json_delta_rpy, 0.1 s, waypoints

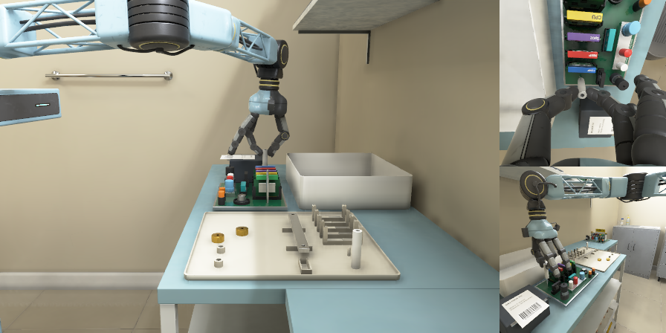R 731 370 124, -6 0 -100, -99 -12 6, 10, tips 0 -19 175, 30 98 175, 0 14 177, -30 99 175. Camera 830 -856 321, -12 97 -20, 99 12 0

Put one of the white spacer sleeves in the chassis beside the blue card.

{"arm": {"position": {"x": 0.1, "y": 0.5, "z": -25.7}, "rotation": {"roll": -0.2, "pitch": -0.3, "yaw": -0.1}, "grip": 0.00, "thumb": {"thumb_x": 0.0, "thumb_y": 14.5, "thumb_z": -5.8}, "index": {"index_x": 0.0, "index_y": -0.1, "index_z": 0.1}, "middle": {"middle_x": 0.0, "middle_y": -21.6, "middle_z": -10.2}, "ring": {"ring_x": 0.0, "ring_y": -0.2, "ring_z": 0.1}}}
